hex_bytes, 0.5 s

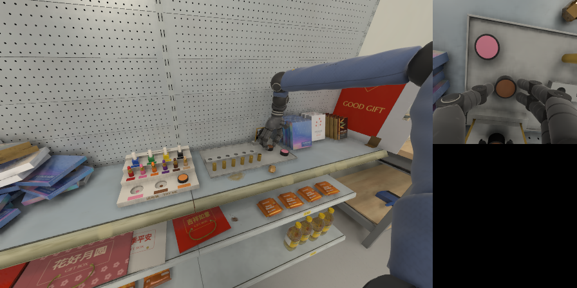R 320 413 758, -3 100 -1, -92 -4 -40, 44, tips 0 -34 177, 15 33 178, -15 33 178. Base. Head -18 28. Camera 450, 0 47 88, 100 0 0

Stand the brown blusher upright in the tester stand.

8067FA825800800800DAE80086E7E780079C7F98007AA7F6800800800800800
